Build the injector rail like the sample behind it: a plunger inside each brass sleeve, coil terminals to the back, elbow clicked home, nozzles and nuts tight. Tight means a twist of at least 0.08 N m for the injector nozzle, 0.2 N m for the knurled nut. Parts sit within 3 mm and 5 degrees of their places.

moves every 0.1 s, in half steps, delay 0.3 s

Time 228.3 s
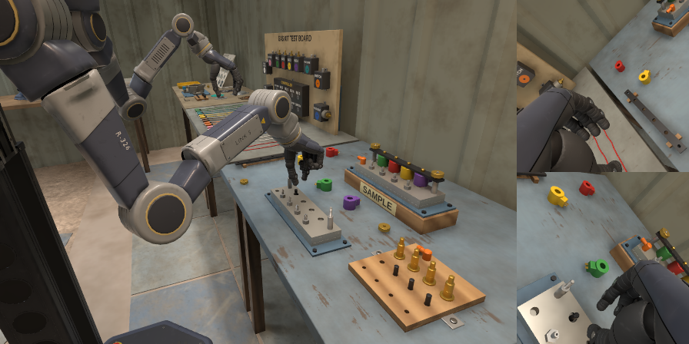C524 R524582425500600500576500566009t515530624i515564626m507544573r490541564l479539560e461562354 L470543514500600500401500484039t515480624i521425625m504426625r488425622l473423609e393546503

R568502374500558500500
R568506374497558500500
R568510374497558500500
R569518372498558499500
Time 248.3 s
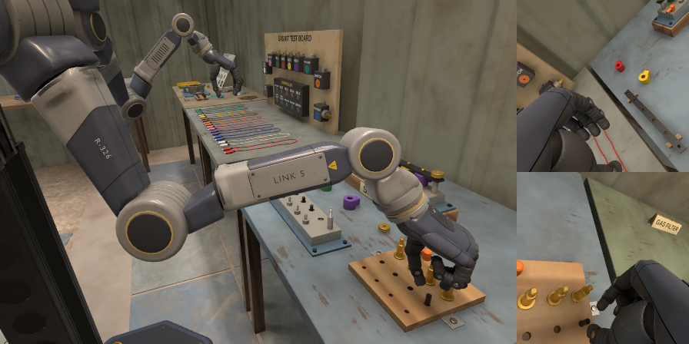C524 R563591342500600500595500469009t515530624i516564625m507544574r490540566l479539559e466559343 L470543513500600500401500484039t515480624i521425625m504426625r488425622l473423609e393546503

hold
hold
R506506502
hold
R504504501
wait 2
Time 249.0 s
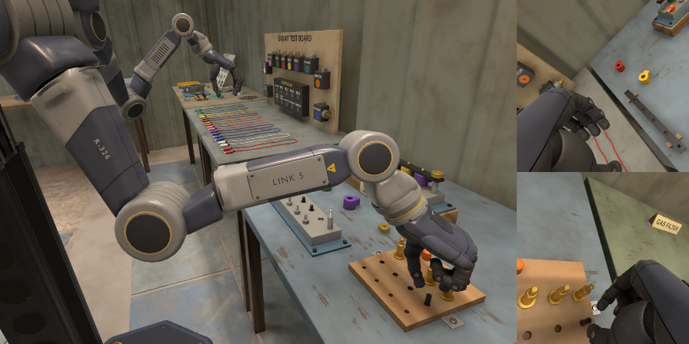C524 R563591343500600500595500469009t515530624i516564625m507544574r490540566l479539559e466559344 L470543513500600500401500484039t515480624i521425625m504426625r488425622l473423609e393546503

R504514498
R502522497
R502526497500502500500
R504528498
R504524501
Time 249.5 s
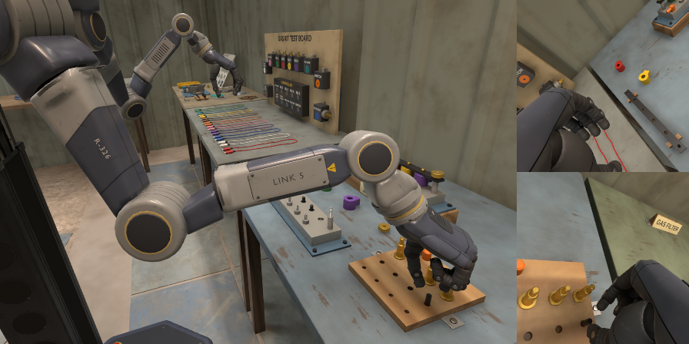C524 R563592342500600500595500469009t515530624i516564625m507544574r490540566l479539559e465559344 L470543513500600500401500484039t515480624i521425625m504426625r488425622l473423609e393546503

R504518501
hold
hold
hold
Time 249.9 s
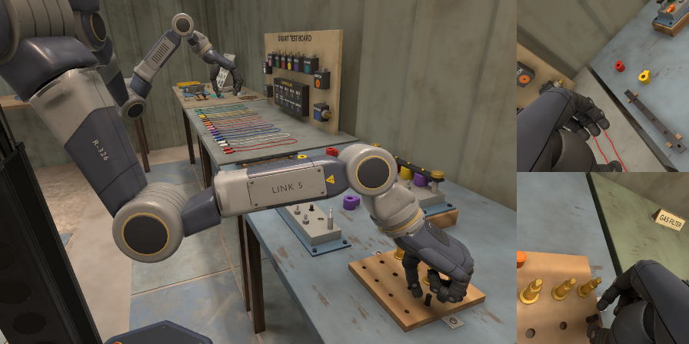C524 R563596342500600500595500468009t515530624i516564625m507544574r490540566l479539559e464560344 L470543513500600500401500484039t515480624i521425625m504426625r488425622l473423609e393546503

Rt500505500i500496500
hold
Ri500496500
Rt500504500i501495500
Rt500504500
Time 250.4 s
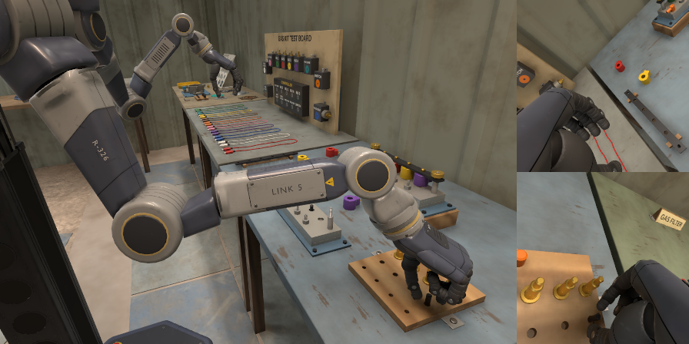C524 R563597342500600500595500468006t515532624i516562625m507544574r490540566l479539559e464560344 L470543513500600500401500484039t515480624i521425625m504426625r488425622l473423609e393546503

Rt500504500i501495500
Rt500501500i500498500
Rt500504498i500495498m500500499r500500499
Rt501508497i501492497m500500497r500500497l500501498
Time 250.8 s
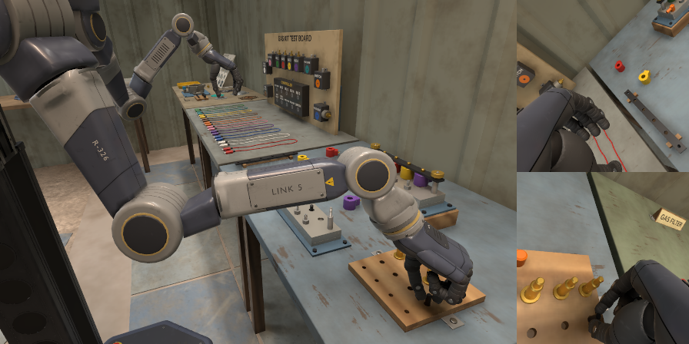C524 R563597342500600500595500468000t515536625i516557626m507544575r490540566l479539559e464560344 L470543513500600500401500484039t515480624i521425625m504426625r488425622l473423609e393546503

Rt501512496i502489496l501500497
R506500499i502490496m500500497r500500497
R506486499m500500497r500500497l501500497
R502460504500498500500m500500497r500500497
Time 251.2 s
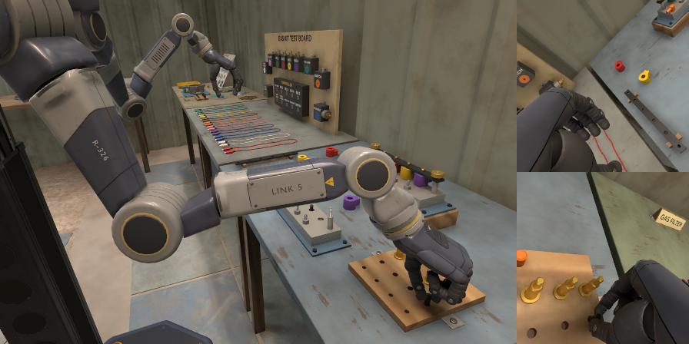C524 R563597342500600500595500468000t515537624i516556625m507544573r490540564l479539558e464560344 L470543513500600500401500484039t515480624i521425625m504426625r488425622l473423609e393546503

R496434512500492500500m500500497r500500497l500500498
R486420532500480500500m500500497r500501497l500500498
R472422559502466501500
R457440588500452503500m500500497r500501497l500501498
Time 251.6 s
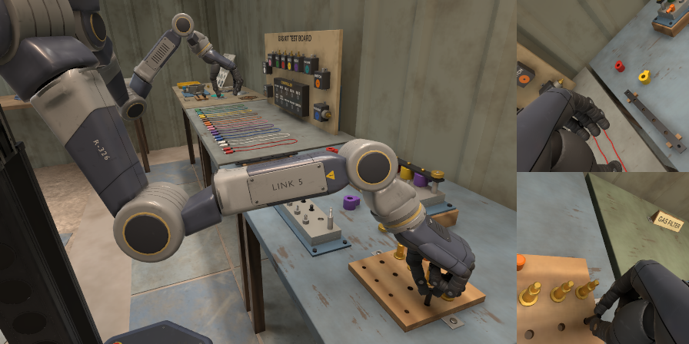C524 R563590343500600500595500469000t515538624i517556625m507544569r490540561l479539555e466559344 L470543513500600500401500484039t515480624i521425625m504426625r488425622l473423609e393546503

R445466608499440502500
R440488618500432500500t502510497m500500497r500501498e462518501
R438500621502430501500l500501499
R439504619502432501500
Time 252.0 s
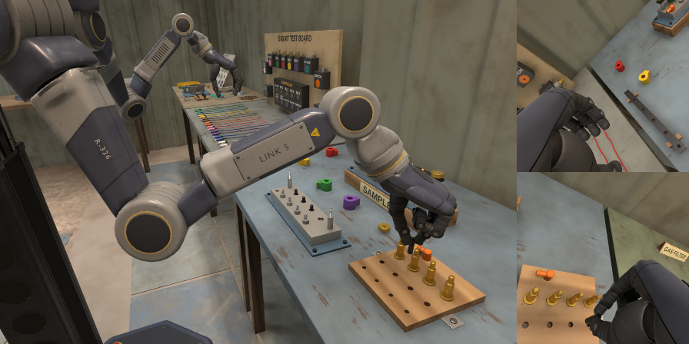C524 R555574358500600499600500498000t515538624i517556625m507544566r490541558l479540553e463560345 L470543513500600500401500484039t515480624i521425625m504426625r488425622l473423609e393546503

R441506620500432503500m500501499r499501499l500501499
R446510607500440503500
R457514585502452501500
R473528557502466501500
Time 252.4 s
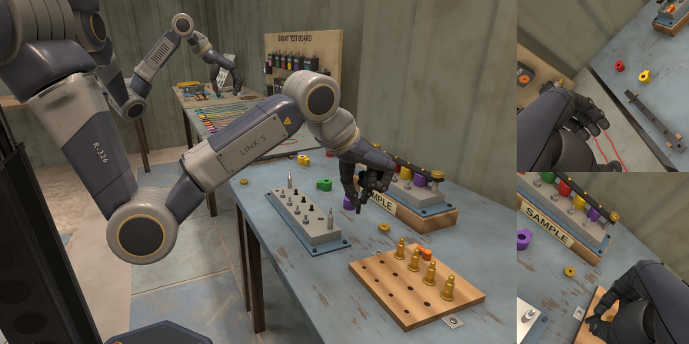C524 R541573384501600499588500547000t515538624i517556625m507544564r490542557l478541552e460562346 L470543513500600500401500484039t515480624i521425625m504426625r488425622l473423609e394546503

R489550529502482501500
R498554509
R504544501
R506528499
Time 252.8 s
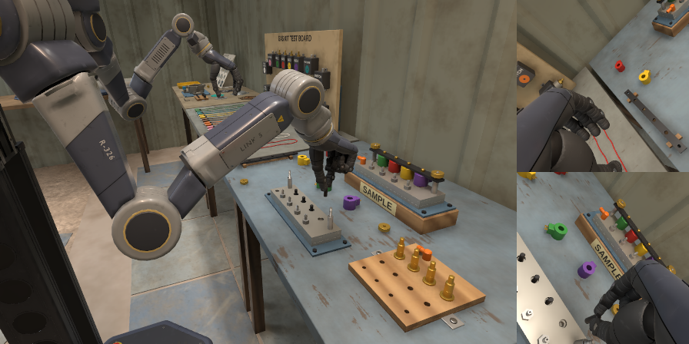C524 R532577400500600499568500573000t515538624i517556625m507545563r489542556l478541551e459563348 L470543514500600500401500484039t515480624i521425625m504426625r488425622l473423609e394546503

hold
R503506500
hold
hold
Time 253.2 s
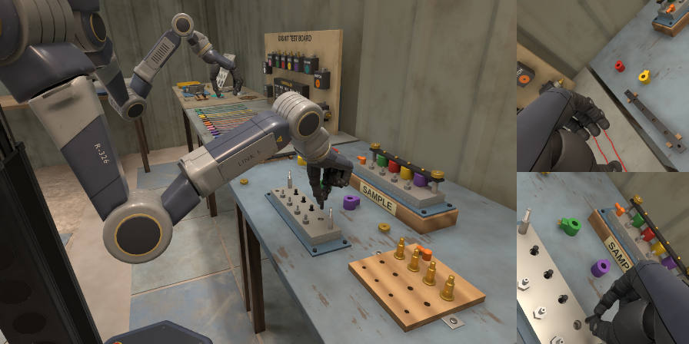C524 R531584401500600500568500574000t515538624i517556625m507545563r489542556l478541551e456563348 L470543513500600500401500484039t515480624i521425625m504426625r488425622l473423609e394546503

hold
hold
R504504498
Rt503511497r500501500l500501500
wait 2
R503512500
R502520501500498500500
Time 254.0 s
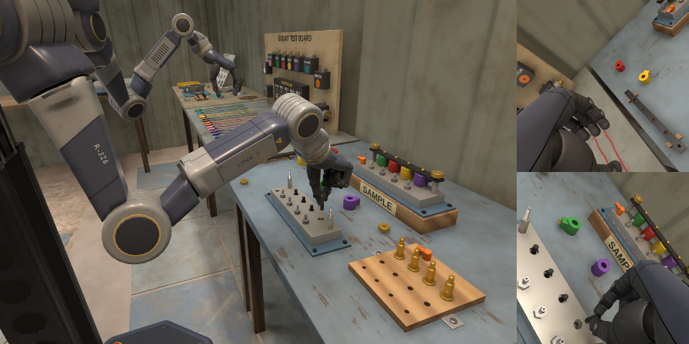C524 R531584401500600500568500574000t515538624i517556625m507545563r490542556l478542551e456564348 L470543514500600500401500484039t515480624i521425625m504426625r488425622l473423609e394546503

R503526500
R503528500
R503524500
R503520500
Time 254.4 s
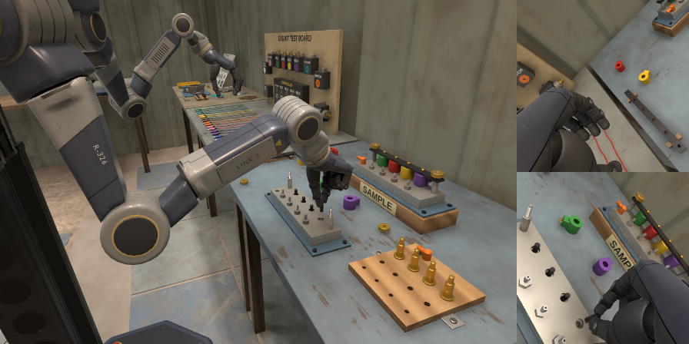C524 R531587401500600500567500574000t516538624i517556625m507545563r490543556l478542551e455564348 L470543514500600500401500484039t515480624i521425625m504426625r488425622l473423609e394546503

R503518500
R504516501
R506512499
R504512501
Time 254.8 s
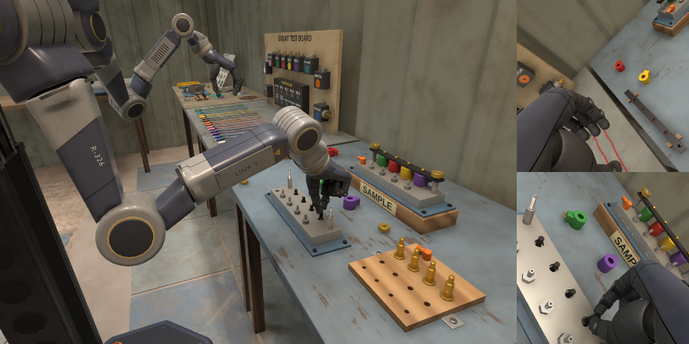C524 R531591401500600500567500574000t516538624i517556625m507545563r490543556l478542551e453564348 L470543514500600500401500484039t515480624i521425625m504426625r488425622l473423609e394546503

R503510500
hold
hold
hold
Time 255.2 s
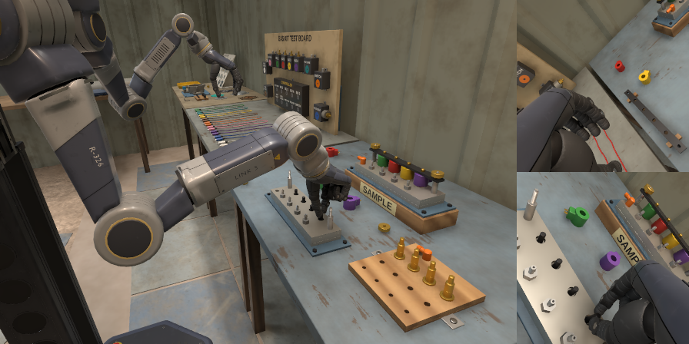C524 R531593401500600500567500574000t516538624i517556625m507545563r490543556l478542551e453565348 L470543514500600500401500484039t515480624i521425625m504426625r488425622l473423609e394546503

R504508501
R504512501
hold
hold
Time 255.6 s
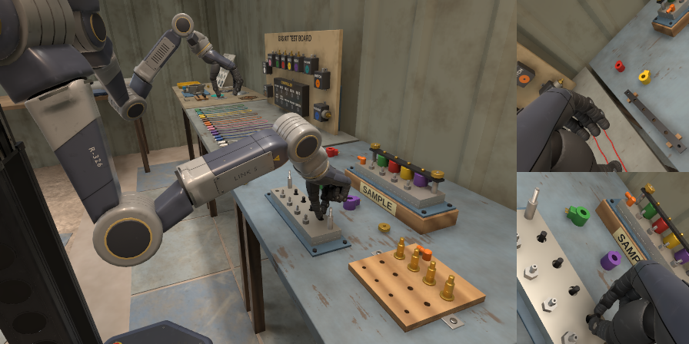C524 R531593401500600500567500574000t516538624i517556625m507545563r490543556l478542551e452565348 L470543514500600500401500484039t515480624i521425625m504426625r488425622l473423609e394546503

hold
R503506500t501505498i501495498
Rt500501500i500499500
Rt500498500i500501500
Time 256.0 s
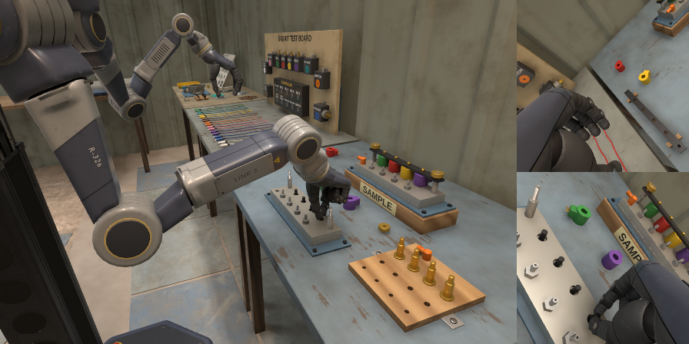C524 R531594401500600500567500574000t516538624i517556625m507545563r490543556l478542551e452565348 L470543513500600500401500484039t515480624i521425625m504426625r488425622l473423609e394546503

Rt500497500i499503500
Rt500496500i499504500
Rt500491500i499508500m500500502r500499502l500499501
Rm500501504r500498504l501498505
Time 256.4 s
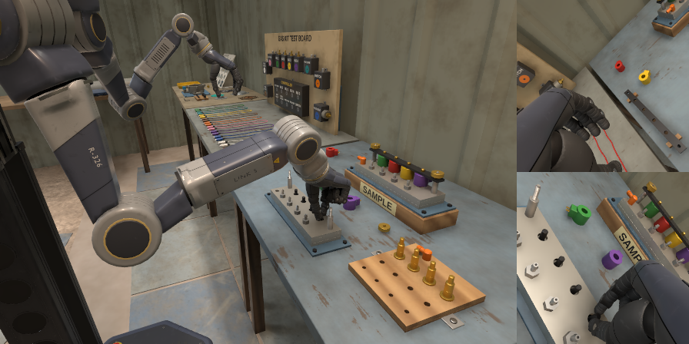C524 R531594401500600500567500574000t516536625i516558625m507545563r490543556l478542551e452565348 L470543514500600500401500484039t515480624i521425625m504426625r488425622l473423609e394546503

Rm500500505r500499503l501499503
Rm500497506r500499506l501498505
Rm499497505l500500503
R506498499m499499505r500499505
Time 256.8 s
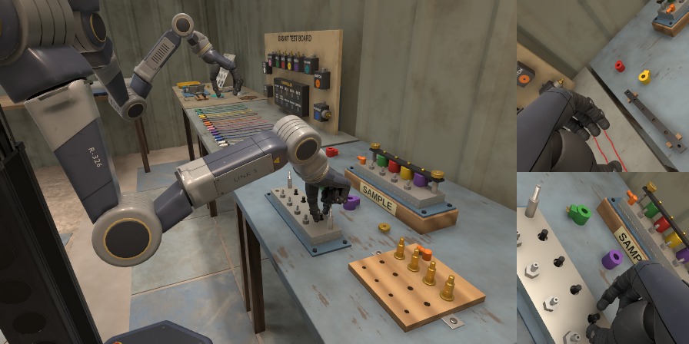C524 R531594401500600500567500574013t516528625i516565625m507545567r490541559l478540554e452565348 L470543514500600500401500484039t515480624i521425625m504426625r488425622l473423609e394546503

R506486499t499500500l500500502
R503466500i499500500r500500502
R503444500m500501502
R514438491502504501500l501500501
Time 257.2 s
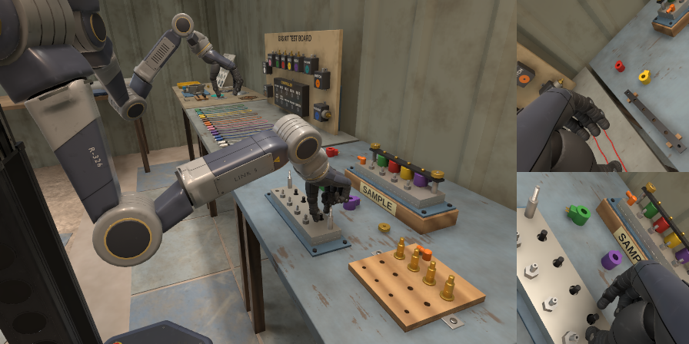C524 R531592401500600500567500574013t515527625i516566625m506543572r490540565l478540558e453564348 L470543514500600500401500484039t515480624i521425625m504426625r488425622l473423609e394546503

R529448477502510501500m500500501
R551466458499518502500
R574488437499526502500l500499501
R590502422500530500500e523488479
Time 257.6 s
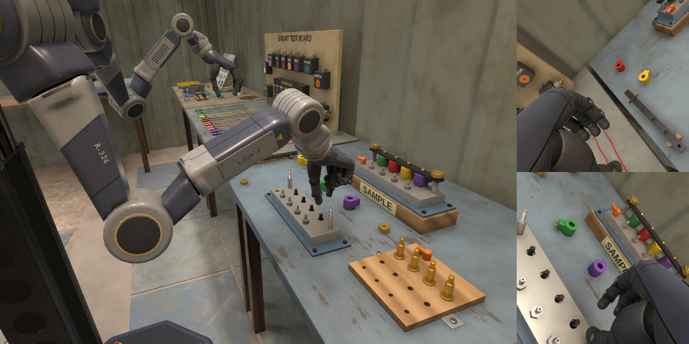C524 R534580398500600500570499572013t515527625i515566625m506544574r490541566l479540559e458563348 L470543514500600500401500484039t515480624i521425625m504426625r488425622l473423609e394546503

R596510417500534500500
R591522421500532500500
R577540433500528500500
R558546451500520500500
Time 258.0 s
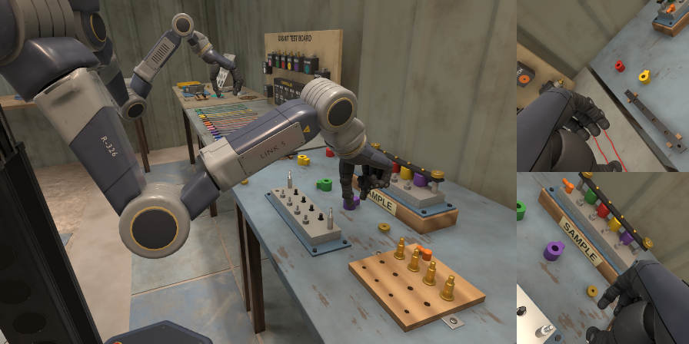C524 R551578383500600500584500554013t515527625i515566625m506543574r490541566l478539560e467558345 L470543513500600500401500484039t515480624i521425625m504426625r488425622l473423609e394546503

R536540472498512499500
R520528487
hold
R504506501501500498500
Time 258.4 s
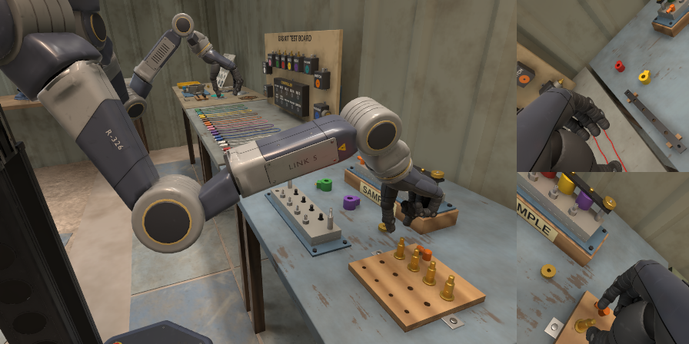C524 R563585372499600500591501541013t515527625i515566625m506543574r490541566l478539560e472556344 L470543513500600500401500484039t515480624i521425625m504426625r488425622l473423609e393546503

hold
hold
R504510498
R504518498
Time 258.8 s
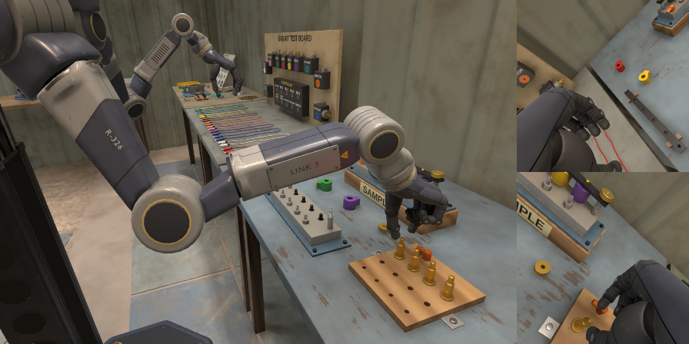C524 R564587371500600500592500540013t515527625i515566625m506543574r490541566l478539560e471556344 L470543513500600500401500484039t515480624i521425625m504426625r488425622l473423609e393546503

R504526498
R504532501
R504534501
R504530501
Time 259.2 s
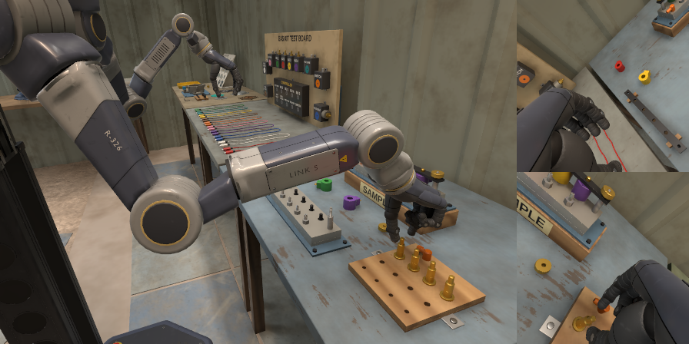C524 R564589371500600500592500540013t515527625i515566625m506543574r490541566l478539560e471557344 L470543513500600500401500484039t515480624i521425625m504426625r488425622l473423609e393546503

R504524501
R504518501
R504512498
hold
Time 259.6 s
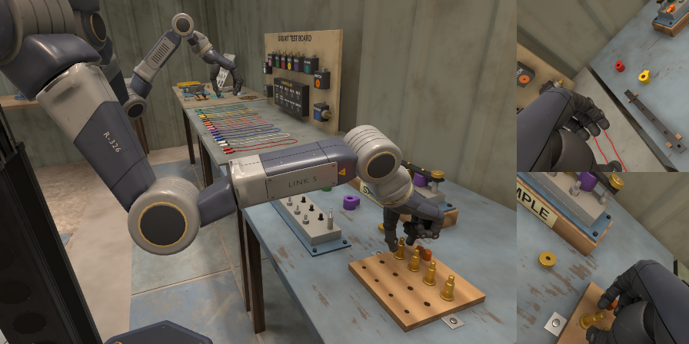C524 R564595371500600500592500540013t515527625i515566625m506543574r490541566l478539560e470557344 L470543513500600500401500484039t515480624i521425625m504426625r488425622l473423609e393546503

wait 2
Rt500506500i500495500
hold
R504506501
Rt500505500i500495500
